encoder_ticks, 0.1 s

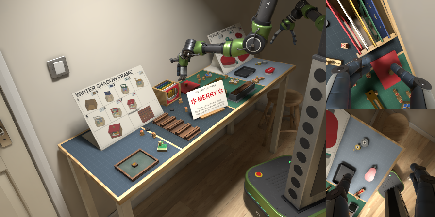R joints 15 -2 105 40 -84 106, 501 -257 1016, 13 0 -99, -51 -86 -6, 126, tips 0 -75 146, 12 74 147, -12 74 147. L joints 40 6 81 38 -50 114, 511 514 940, 19 17 -97, 98 -14 16, 44, tips 0 31 145, 12 -30 147, -12 -30 147. Torso joints 827. Base. Camera -852 1083 1590, 82 -26 -51, -36 -93 -9
2221,2028,3239,2506,1087,3253,126,0,-75,146,12,74,147,-12,74,147,2501,2113,2975,2476,1481,3343,44,0,31,145,12,-30,147,-12,-30,147,827,0,0,2048

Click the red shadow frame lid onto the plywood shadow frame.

2221,2028,3239,2506,1087,3253,126,0,-75,146,12,74,147,-12,74,147,2438,2153,2903,2466,1456,3276,44,0,32,145,12,-30,146,-12,-30,146,827,0,0,2048
